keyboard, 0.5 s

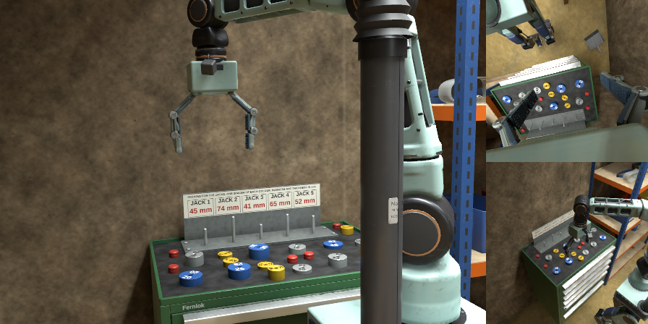R -62 101 943, 0 100 0, -96 0 -26, 138. Base. Camera 440, 0 13 99, 100 3 0

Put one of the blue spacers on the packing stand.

B 57 2 -1.5
